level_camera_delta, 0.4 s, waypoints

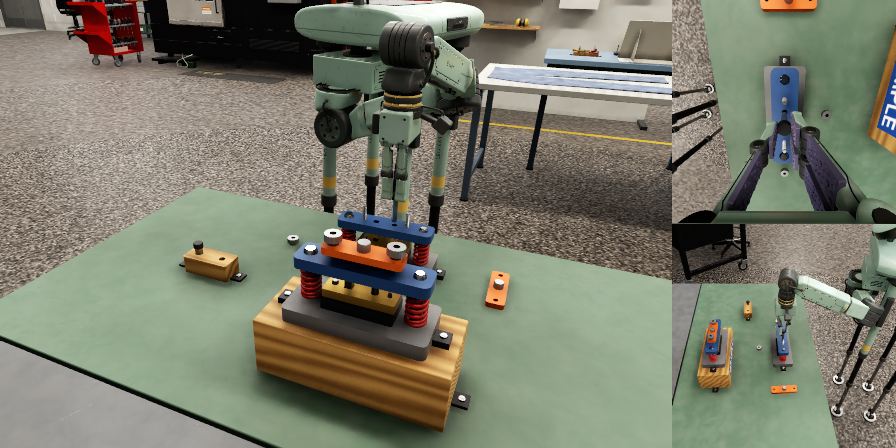R 113 340 806, 0 100 0, -39 0 -92, 16. Base. Camera 505, 0 46 89, 100 -1 0

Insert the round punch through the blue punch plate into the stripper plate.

R500504500500500500493 B500500500
